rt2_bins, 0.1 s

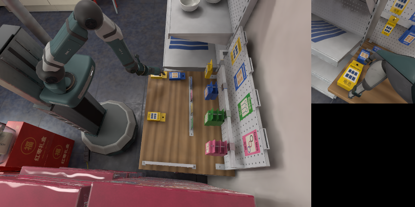R 475 288 61, -3 34 -94, 99 13 2, 68, tips 15 -9 124, 15 103 124, 7 44 74. Base. Camera 679 -317 981, -16 38 -91, 97 22 -7

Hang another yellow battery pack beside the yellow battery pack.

0 128 128 127 128 128 128 77 128 128 128 128 128 128 128 128 128 128 128 128
